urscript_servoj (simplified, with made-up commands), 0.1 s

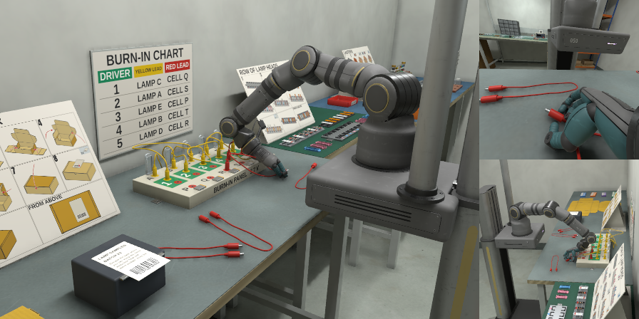R joints 23 75 23 67 -34 94 -127, 394 -131 0, -28 -55 -79, -86 51 -5, 11, tips 14 22 91, 14 56 92, 5 36 62. Torso joints 585. Base. Camera -213 1069 499, 51 -80 -32, -84 -54 2
servoj([0.3933, 1.3018, 0.3940, 1.1625, -0.5885, 1.6329, -2.2183])
rq_move(219)
set_thumb([0.014, 0.022, 0.091])
set_index([0.014, 0.056, 0.092])
set_middle([0.005, 0.036, 0.062])
set_torso([0.585])
set_base([0.000, 0.000, 0.0000])

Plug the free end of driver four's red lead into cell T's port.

servoj([0.3932, 1.3023, 0.3942, 1.1630, -0.5883, 1.6316, -2.2180])
rq_move(222)
set_thumb([0.014, 0.024, 0.091])
set_index([0.014, 0.054, 0.092])
set_middle([0.005, 0.037, 0.062])
